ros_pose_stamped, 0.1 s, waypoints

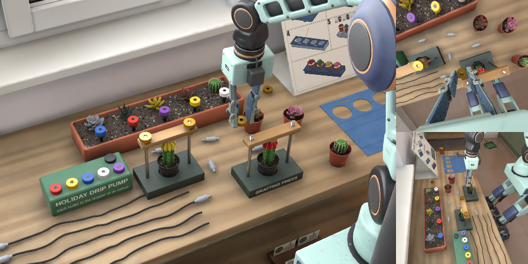R 454 72 186, 2 1 -100, -10 -99 -1, 27. Base. Camera -477 704 1183, 64 -36 -68, -47 -88 2
pose: {position: {x: 0.4543, y: 0.0720, z: 0.1858}, orientation: {x: -0.999, y: 0.052, z: -0.009, w: 0.005}}
gripper: {position: 0.0268}
base: {forward: 0.0000, left: 0.0000, turn_left: 0.000}

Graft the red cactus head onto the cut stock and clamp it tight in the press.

pose: {position: {x: 0.4251, y: 0.0721, z: 0.2182}, orientation: {x: -1.000, y: -0.014, z: -0.004, w: 0.004}}
gripper: {position: 0.0188}
base: {forward: -0.0004, left: 0.0003, turn_left: 0.000}
